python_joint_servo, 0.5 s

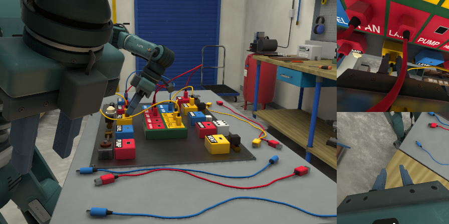R joints 110 79 -98 99 -63 115 -123, 333 -398 209, -36 21 -91, 50 87 0, 36. L joints 75 74 -89 121 -72 96 61, 258 288 62, -52 -14 -84, 25 -97 0, 21. Torso joints 401. Base. Camera 493 -677 336, -10 96 -27, 99 11 0
right.servo_j([1.921, 1.374, -1.719, 1.733, -1.099, 2.009, -2.140])
right.gripper.move(0.036)
left.servo_j([1.309, 1.290, -1.552, 2.105, -1.253, 1.678, 1.069])
left.gripper.move(0.021)
torso.move(0.401)
base.move(0.000, 0.000, 0.000)

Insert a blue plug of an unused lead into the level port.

right.servo_j([1.908, 1.354, -1.715, 1.766, -1.073, 2.002, -2.121])
left.servo_j([1.331, 1.295, -1.533, 2.109, -1.221, 1.711, 1.080])
left.gripper.move(0.025)
